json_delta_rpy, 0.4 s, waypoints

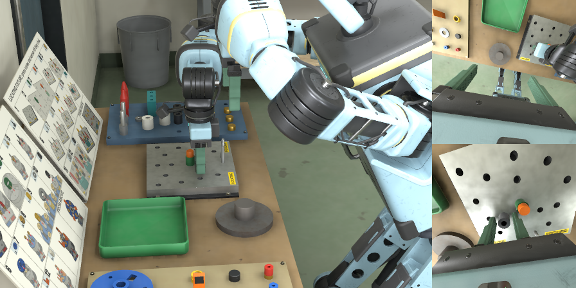R 455 -3 25, 0 0 -100, 0 -100 0, 34. L 401 163 281, 0 0 -100, 0 -100 0, 110. Base. Camera 541 1476 855, -7 -88 -46, -100 9 0

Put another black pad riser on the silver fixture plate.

{"right": {"position": {"x": 0.2, "y": -3.3, "z": 42.6}}, "left": {"position": {"x": 0.0, "y": 0.0, "z": 0.1}}, "base": {"forward": -0.1, "left": 0.1, "turn_left": 0.0}}
